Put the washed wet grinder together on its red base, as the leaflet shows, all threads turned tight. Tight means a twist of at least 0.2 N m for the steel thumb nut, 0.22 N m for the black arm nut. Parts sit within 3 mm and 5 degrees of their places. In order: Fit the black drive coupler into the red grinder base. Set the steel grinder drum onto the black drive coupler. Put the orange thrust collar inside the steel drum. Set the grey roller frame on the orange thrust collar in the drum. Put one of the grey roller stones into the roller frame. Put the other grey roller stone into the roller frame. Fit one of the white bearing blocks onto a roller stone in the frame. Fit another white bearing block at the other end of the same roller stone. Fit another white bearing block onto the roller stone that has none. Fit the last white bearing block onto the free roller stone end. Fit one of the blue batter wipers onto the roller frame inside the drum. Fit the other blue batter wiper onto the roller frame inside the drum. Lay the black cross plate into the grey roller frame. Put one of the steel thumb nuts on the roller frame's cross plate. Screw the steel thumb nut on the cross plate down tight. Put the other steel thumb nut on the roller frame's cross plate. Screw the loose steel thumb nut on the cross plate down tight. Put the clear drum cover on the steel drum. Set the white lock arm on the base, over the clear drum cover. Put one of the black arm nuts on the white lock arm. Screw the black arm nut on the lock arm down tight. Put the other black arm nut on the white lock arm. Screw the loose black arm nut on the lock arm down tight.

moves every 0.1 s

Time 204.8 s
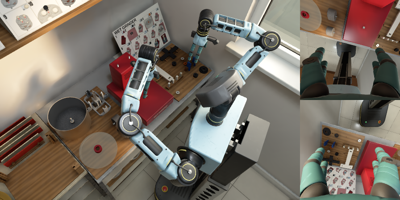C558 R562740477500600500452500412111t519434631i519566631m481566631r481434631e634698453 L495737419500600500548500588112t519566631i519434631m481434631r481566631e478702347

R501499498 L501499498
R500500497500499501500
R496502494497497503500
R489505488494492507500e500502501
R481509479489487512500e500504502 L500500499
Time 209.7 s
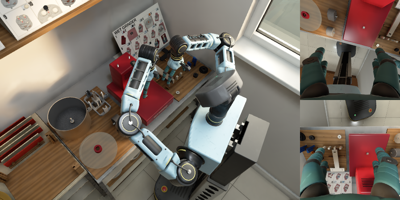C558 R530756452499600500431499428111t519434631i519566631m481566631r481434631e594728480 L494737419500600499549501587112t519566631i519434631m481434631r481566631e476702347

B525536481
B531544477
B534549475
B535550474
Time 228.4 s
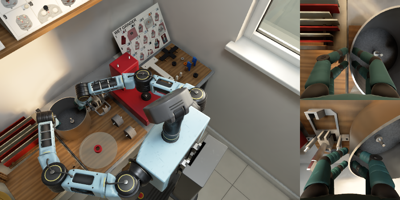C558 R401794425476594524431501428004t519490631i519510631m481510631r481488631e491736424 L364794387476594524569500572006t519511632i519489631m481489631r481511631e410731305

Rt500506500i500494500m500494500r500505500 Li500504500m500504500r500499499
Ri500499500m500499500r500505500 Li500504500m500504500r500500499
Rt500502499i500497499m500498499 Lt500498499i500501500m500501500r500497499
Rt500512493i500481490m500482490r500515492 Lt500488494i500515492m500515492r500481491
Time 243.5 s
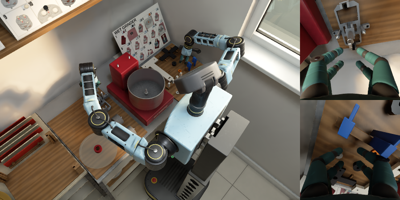C558 R556815528491600502477500403031t519476631i519524631m481524631r481476631e612731477 L412782446486597521417500444030t519523631i519477631m481476631r481523631e445729362

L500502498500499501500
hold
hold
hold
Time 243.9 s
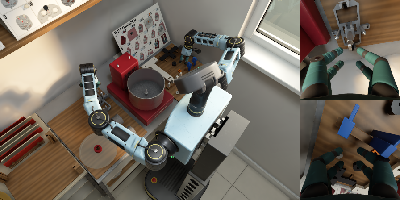C558 R556815528491600502477500403031t519476631i519524631m481524631r481476631e612731477 L411783446485597521418500443030t519523631i519477631m481476631r481523631e445729362

R496492493500505500500
R492485486500512500500
R485483477500521500500
R481486470500528499500
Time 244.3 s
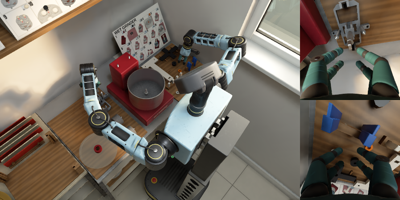C558 R553811524492600504461500408031t519476631i519524631m481524631r481476631e614730476 L411782446485597521418500443030t519523631i519477631m481476631r481523631e445729362

R478493466500531500500
R479500468500530500500
R485509477499521501500 L501500499
R493516488
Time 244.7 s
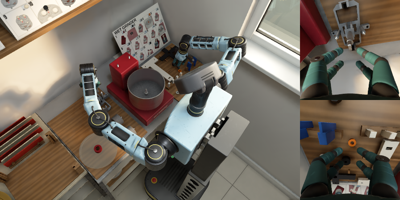C558 R546811514494600506435501424031t519476631i519524631m481524631r481476631e614730476 L411783446485597521418500443030t519523631i519477631m481476631r481523631e445729362

R498514495
hold
hold
hold
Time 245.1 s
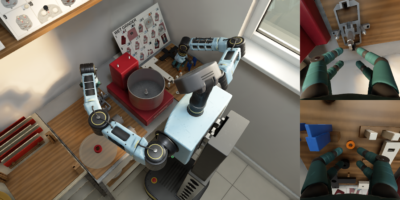C558 R546814514493600506434500425031t519476631i519524631m481524631r481476631e613731476 L412783446485597521418500443030t519523631i519477631m481476631r481523631e445729362

hold
R500507498t500501500
R500515498t500502499i500498499m500498499r500503499
R500520497t500501500i500499500m500499500r500501500
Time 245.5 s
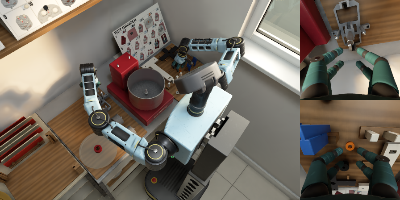C558 R546817514493600505434500425029t519477631i519523631m481523631r481477631e612731477 L412783446485597521418500443030t519523631i519477631m481476631r481523631e445729362

R501518498t500501500
R501512498
hold
hold
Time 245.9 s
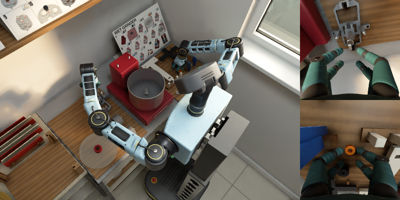C558 R546821514493600506434500425029t519477631i519523631m481523631r481477631e611733477 L412783446485597521418500443030t519523631i519477631m481476631r481523631e445729362

Rt500505500i500495500m500495500r500506500
hold
Rt500505500i500495500m500495500r500506500
R500501499t500505500i500495500m500495500r500506500
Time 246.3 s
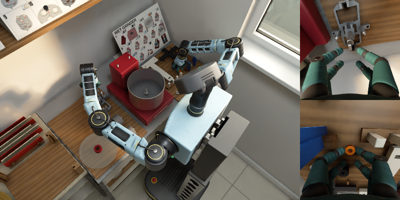C558 R546821514493600505434500425021t519482631i519520631m481518631r481483631e611733477 L412783446485597521418500443030t519523631i519477631m481476631r481523631e445729362

Rt500505500i500494500m500495500r500506500
Rt500505500m500495500r500506500
Rt500500499i500499500m500495500r500506500
Rt500499499m500495500r500506500
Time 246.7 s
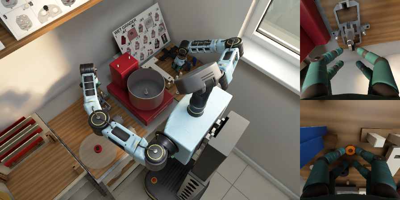C558 R546821513493600505434500425019t519483632i519519632m481513631r481489631e611733477 L412783446485597521418500443030t519523631i519477631m481476631r481523631e445729362

Rm500495500r500506500
Rm500495500r500505500
Rm500495500
Rt500501500i500497499m500498499r500503499
Rt500503499i500495498m500496497r500505497
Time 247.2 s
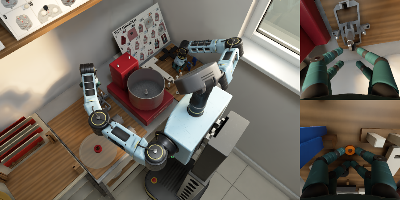C558 R546821513493600505434499425020t519482631i519518631m481508632r481494632e611733477 L412783446485597521418500443030t519523631i519477631m481476631r481523631e445729362

Ri500494498
hold
Ri500495499m500496499
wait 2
R501487499
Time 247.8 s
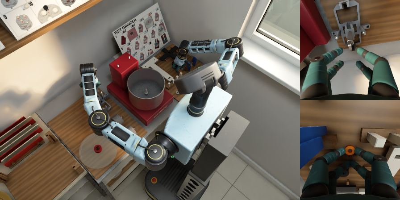C558 R546821514493600505434500425018t519483631i519517631m481508631r481495631e611733477 L412783446485597521418500443030t519523631i519477631m481476631r481523631e445729362

R500474499 L500500498501500500500
R499458497501501500500
R497451494
R491445488500504500500
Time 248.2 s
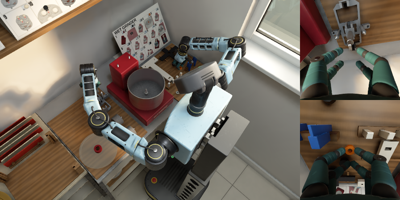C558 R546810513493600506433500425018t519483631i519517631m481508631r481495631e614730476 L411783446485596522418500443030t519523631i519477631m481476631r481523631e445729361

R485443482499506499500
R477443473499510499500 L501500499
R471444465499513499500
R466444460499515500500
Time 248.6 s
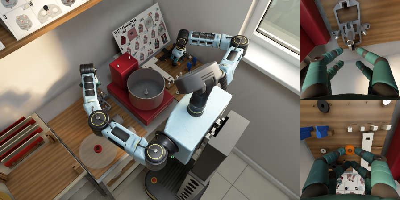C558 R539791506494600507426500433018t519483631i519517631m481508631r481495631e614728476 L412783446485597522418500443030t519523631i519477631m481476631r481523631e445729361

R464444457499515500500e475499514 Le500500502
R464444457499516500500e469498517
R463446456500516500500e461496519
R460452453499517500500e453495519 Le501501502
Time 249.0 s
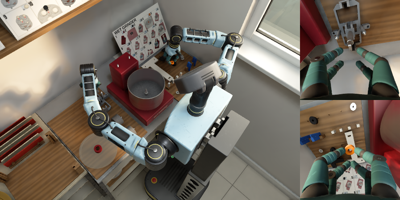C558 R527772492495600507415500447018t519483631i519517631m481508631r481495631e605727480 L412783446485596522418500443030t519523631i519477631m481476631r481523631e445729361

R457460449499518500500e444495518
R454474445499520500500e437495515
R451487442500522500500e432494511
R450497440500522500500
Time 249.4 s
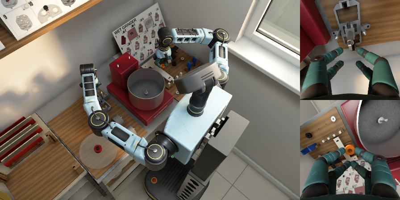C558 R512762474497600508405500468018t519483631i519517631m481508631r481495631e586726486 L412783446485597522418500443030t519523631i519477631m481476631r481523631e445729361

R450502441500522500500
R455511446499520500500
R462520454499517501500
R475530468500511501500
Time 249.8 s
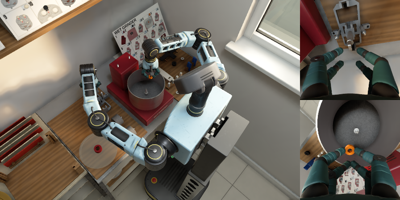C558 R496765456500600508400501492018t519483631i519517631m481508631r481495631e563726485 L411783446485596522418500443030t519523631i519477631m481476631r481523631e445729361

R486535481500506501500
R495536491
R499532497
R501521498
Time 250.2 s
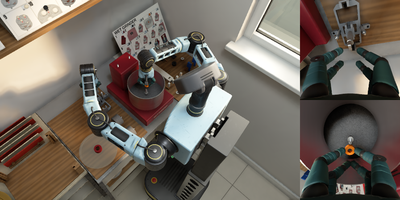C558 R492777452501600508400501497018t519483631i519517631m481508631r481495631e559731484 L412783446485596522418500443030t519523631i519477631m481476631r481523631e445729361

R501510499500500501500
hold
hold
hold
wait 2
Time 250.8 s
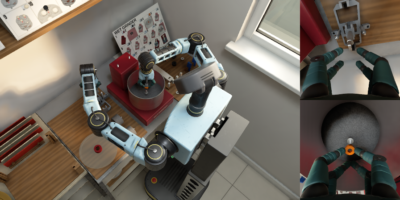C558 R492780452500600508400500497018t519483631i519517631m481508631r481495631e559732484 L411783446485596522418500443030t519523631i519477631m481476631r481523631e445729361

hold
R501500500
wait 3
R500504498
R500508498500500501500
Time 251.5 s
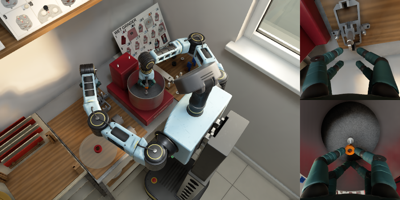C558 R492780452500600508400500497018t519483631i519517631m481508631r481495631e559732484 L411783446485596522418500443030t519523631i519477631m481476631r481523631e445729361

R500511498
R500511498
R500510498
R500508499
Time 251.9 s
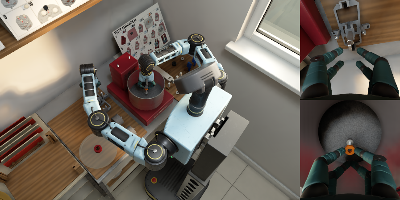C558 R492784452499600508400499497018t519483631i519517631m481508631r481495631e560734484 L411783446485596522418500443030t519523631i519477631m481476631r481523631e445729361

R501506499
R501505499
hold
hold
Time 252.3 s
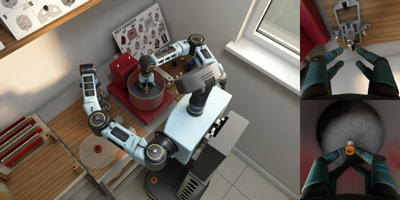C558 R492786452499600508400499497018t519483631i519517631m481508631r481495631e560735484 L411783446485596522418500443030t519523631i519477631m481476631r481523631e445729361

hold
hold
R501505499
R501510499e500501500
R501514499
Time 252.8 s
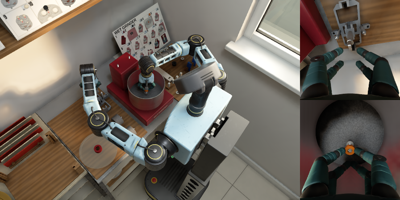C558 R492788452499600508400499497018t519483631i519517631m481508631r481495631e560735484 L411783446485596522418500443030t519523631i519477631m481476631r481523631e445729361

R501514499
R501514499
R501513499
R501509499
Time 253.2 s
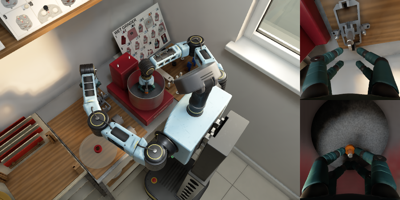C558 R492793452499600508400499497018t519483631i519517631m481508631r481495631e560737484 L411783446485596522418500443030t519523631i519477631m481476631r481523631e445729361

hold
hold
hold
Ri500497499m500497499r500503499 L501507498
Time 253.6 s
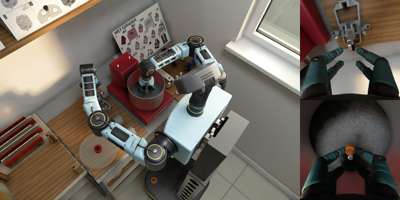C558 R492794452499600508400499497018t519483631i519517631m481508631r481495631e560737484 L411783446485596522418500443030t519523631i519477631m481476631r481523631e445729361

Rt500501500i500499500m500499500r500501500 L501516498m500501500
Rt500499500i500501500m500501500r500499500 L501522498
Rt500496500i500503500m500503500r500497500 L501523499i500501500m500502500r500499500
Rt500494500i500505500m500505500r500495500 L501521499t500499500m500501500
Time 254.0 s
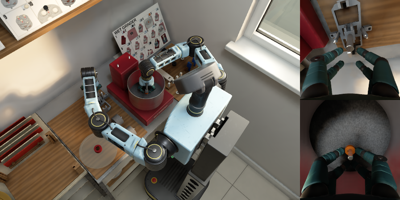C558 R492794452499600508400499497023t519480631i519520631m481510631r481493631e560737484 L411790446485597522418500443029t519523631i519477631m481478631r481522631e445732361

Rt500489500i500512500m500518500r500480500 L501518499
Rt500494500i500507500r500481500 L501512498
hold
L501501498500500500500
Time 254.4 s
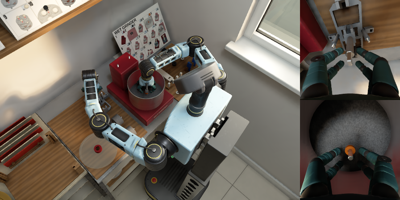C558 R492794452499600508400499497038t519473631i519527631m481526631r481475631e560737484 L411794446485597522418500443028t519522631i519478631m481478631r481522631e445734362

Lt500494500i500505500m500506500r500494500
Lt500496499i500504499m500504499r500496499
L501499499t500489496i500518494m500518493r500482493
Lt500496500i500504500m500505500r500495500
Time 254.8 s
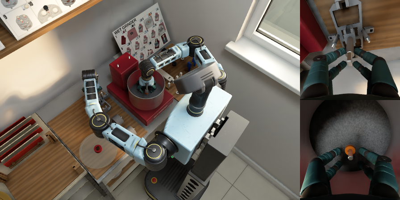C558 R492794452499600508400499497038t519473631i519527631m481527631r481473631e560737484 L412794446485597521418500443015t519516629i519485629m481488628r481512628e446734362

Lt500503501i500497501
Lm500499503r500502503
Lt500495498i500509497m500506498r500494498
Lt500482493i500526488m500523488r500477488
